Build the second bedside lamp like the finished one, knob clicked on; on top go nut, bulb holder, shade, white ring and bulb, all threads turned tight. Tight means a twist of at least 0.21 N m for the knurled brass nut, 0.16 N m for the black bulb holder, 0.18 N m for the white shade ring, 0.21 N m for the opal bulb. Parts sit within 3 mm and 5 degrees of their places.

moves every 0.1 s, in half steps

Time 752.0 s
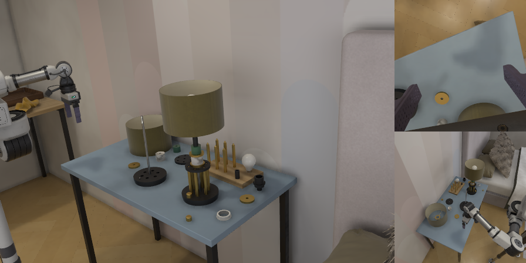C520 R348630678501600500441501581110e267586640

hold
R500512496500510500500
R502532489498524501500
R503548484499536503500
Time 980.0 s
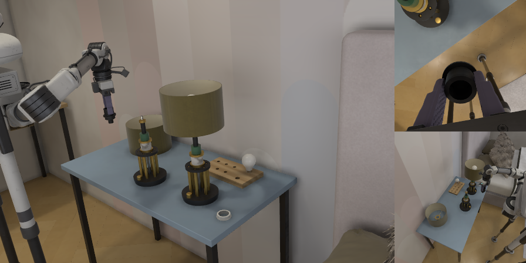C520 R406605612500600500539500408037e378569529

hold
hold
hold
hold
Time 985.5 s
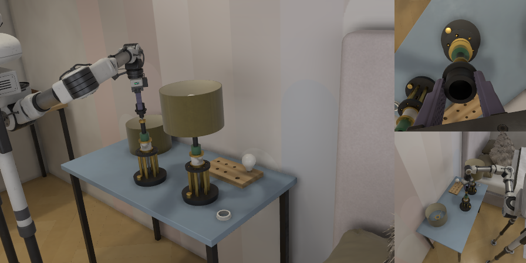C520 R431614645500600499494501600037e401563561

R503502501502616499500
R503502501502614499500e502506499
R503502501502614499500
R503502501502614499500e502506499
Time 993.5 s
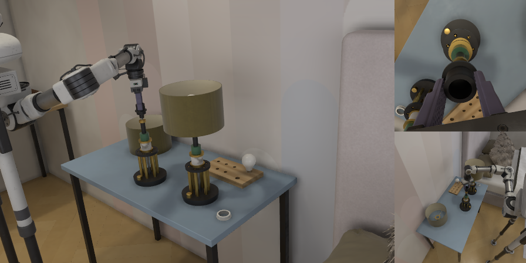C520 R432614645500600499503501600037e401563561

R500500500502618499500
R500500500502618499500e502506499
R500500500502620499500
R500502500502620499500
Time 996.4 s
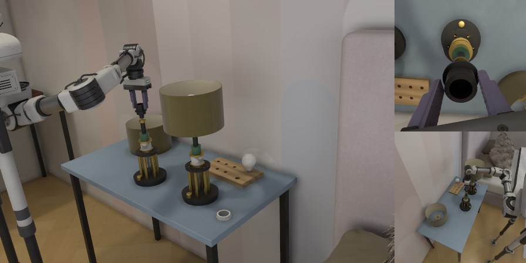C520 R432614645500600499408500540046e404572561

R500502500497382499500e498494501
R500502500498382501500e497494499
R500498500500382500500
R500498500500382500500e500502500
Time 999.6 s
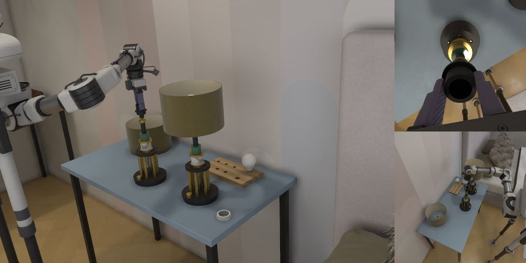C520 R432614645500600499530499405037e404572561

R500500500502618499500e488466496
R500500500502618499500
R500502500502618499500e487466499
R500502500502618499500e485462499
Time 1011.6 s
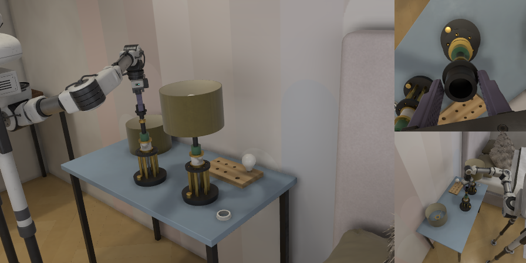C520 R432615645500600499474501596046e405573561

R500500500500390500500e503508501
R500500500500390500500e497494499
R502500499498390501500e497492499
R500500500497392499500
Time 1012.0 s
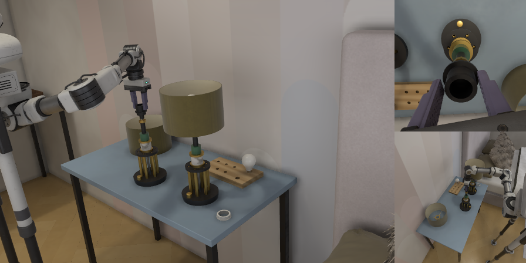C520 R432615645501600499414501551046e404572561

R500500500498392501500e500500500
R500502500500390500500e497494499
R500498500500390500500
R498500501500390500500e503506501
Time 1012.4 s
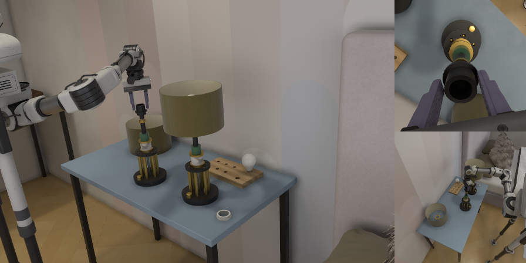C520 R432615645501600499402500478046e405574561

R501500502498392501500e497490499
R502500499497392499500e497492499
R500500500500414500500
R500500500500454500500
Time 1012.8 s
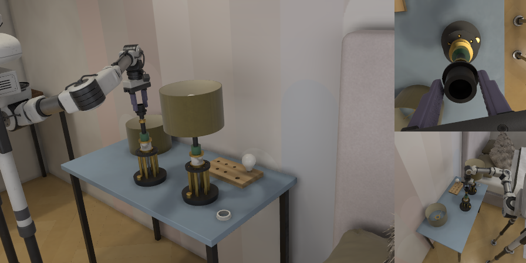C520 R432615645500600499440500420046e405574561

R500500500500486500500
hold
R500500500500500500494
hold
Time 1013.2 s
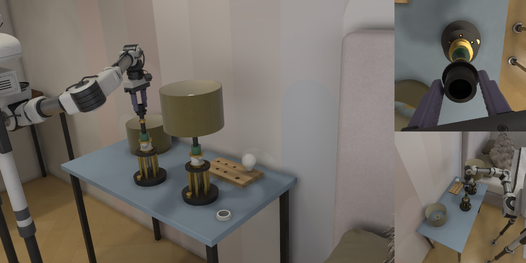C520 R432615645500600499446500416046e405574561

hold
hold
R500500500500500500494
hold
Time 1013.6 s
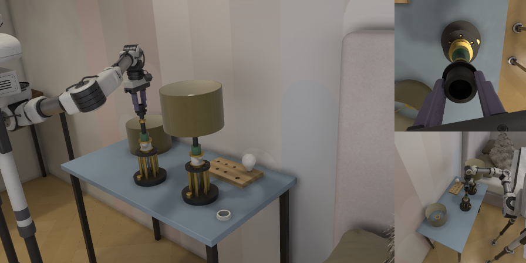C520 R432615645500600499446500416037e405574561

R500500500500500500494
hold
R500500500500522500500
R500500500500560500500e495484498
R500500500502590499500
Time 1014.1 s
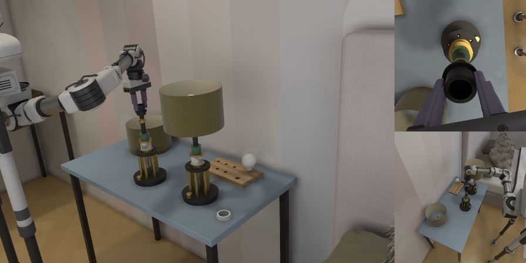C520 R432615645500600499426500433037e405573561

R500500500502600499500e490472497
R500500500502602499500
R501500502502602499500e489468498
R501500502502602499500
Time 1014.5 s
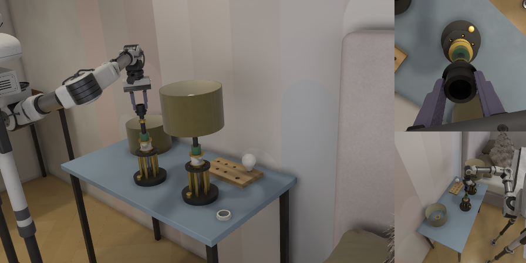C520 R432615645500600499400500497037e403568561

R501500502502602499500e487466500
R501500502502602499500
R501500502502604499500e497496499
R501500502502604499500
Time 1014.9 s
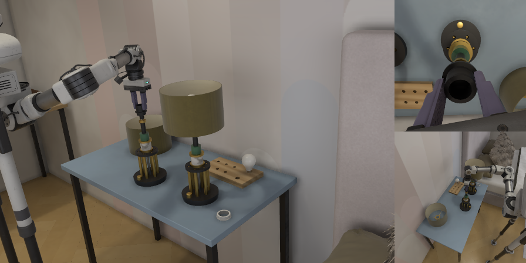C520 R432615645500600499423501564037e401563561

R501500502502602499500e500500500
R503500501501580497500e504512499
R503500501500544500500
hold
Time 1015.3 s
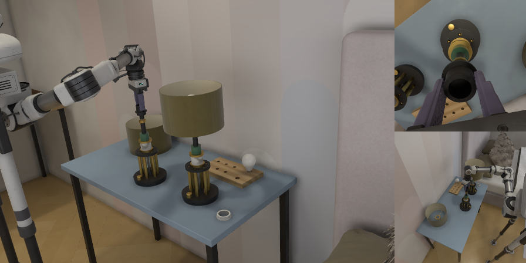C520 R432615645500600499458501591037e402565561

hold
hold
R500500500499536498500
R500500500499564498500
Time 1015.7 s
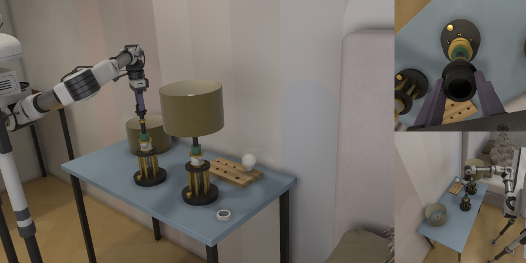C520 R432615645500600499472501596037e402565561

R499500498500554500500
R499500498500524500500
R500500500
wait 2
R500500500500502500510
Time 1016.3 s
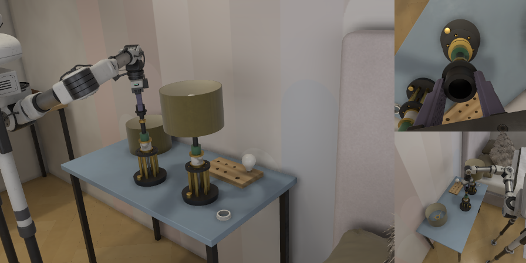C520 R432615645500600499488501599037e401563561

R500500500500502500509
hold
hold
hold
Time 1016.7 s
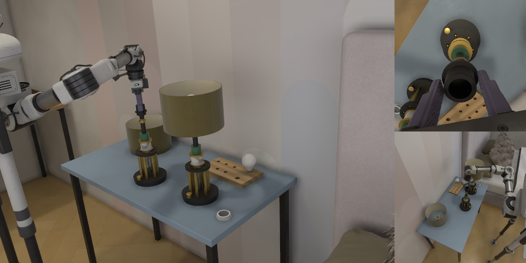C520 R432615645500600499489501599046e401563561

hold
R501490502
R501470504
R504460516e498476518
R508462533
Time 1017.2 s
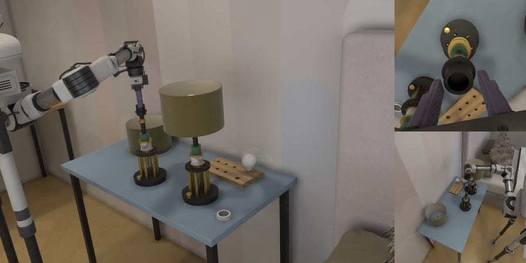C520 R432610646500600499489501599046e401561562

R514476555500498500534
R518492577
R520510593500496500500
R518526600502496499500e530514591
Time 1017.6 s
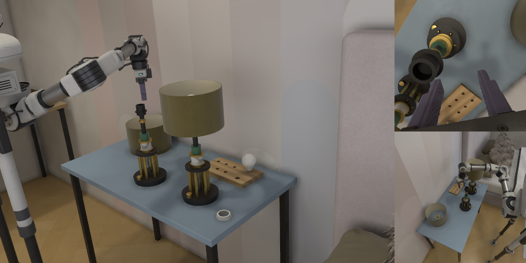C520 R435608660499600499487501599053e406561576

R516542599502496499500e524518587
R509556593502496499500
R500570585
R490582581502496499500
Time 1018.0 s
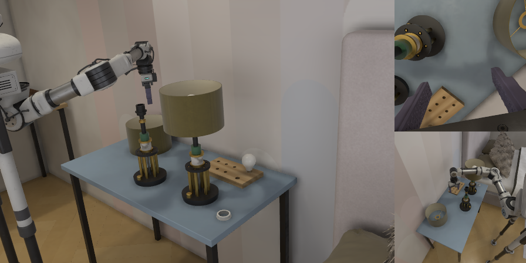C520 R437619679499600499485500599080e410566593

R483586579502496499500
R477586579502496499500e510544567
R475576580502496499500e503532571
R473562581500496500500
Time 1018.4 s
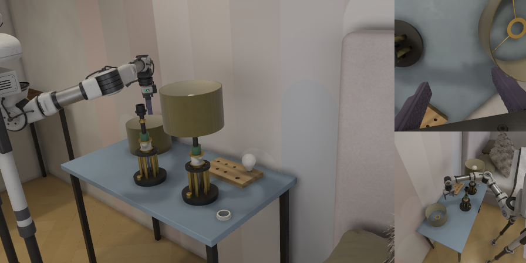C520 R433636695500600500482500598080e413575607

R473548587500496500500
R471540599502496499500
R474536602502496499500
R475538597502496499500e472524596
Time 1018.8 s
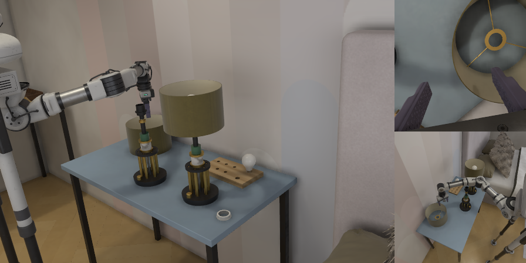C520 R427645714499600500479500598080e410582626

R479542585
R483548575502496499500
R487558563
R489566551500496500500
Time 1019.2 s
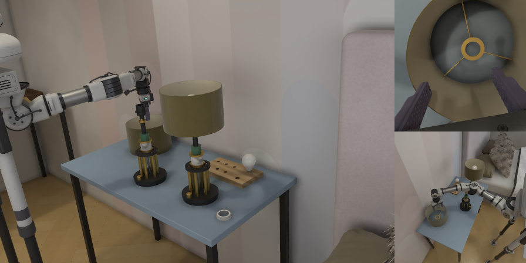C520 R424654730499600500477500597080e403588642

R492578541
R494588534499498498500e471548547
R495598527501496497500e474548538
R496600519
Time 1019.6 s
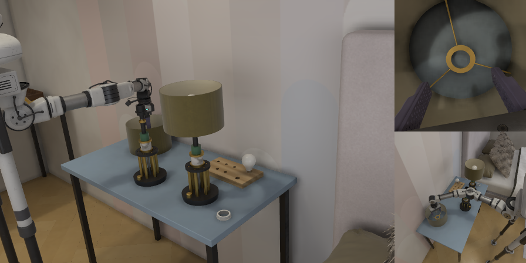C520 R422672737500600499474501597080e397598652

R499594509
R500578504500498500500
R500550504
R501524502
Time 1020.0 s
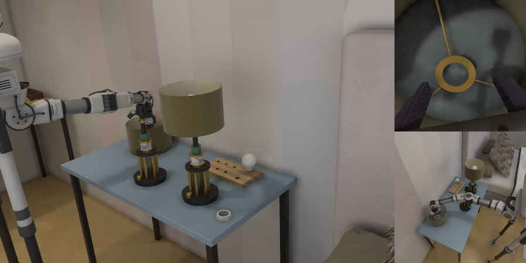C520 R422688738500600499473501596080e393608655

hold
hold
hold
R502512493
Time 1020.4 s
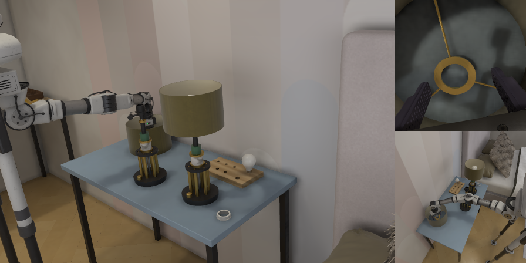C520 R422688738500600500473500596080e393608656

R501524487
R502530489498500501500
R502524495
hold
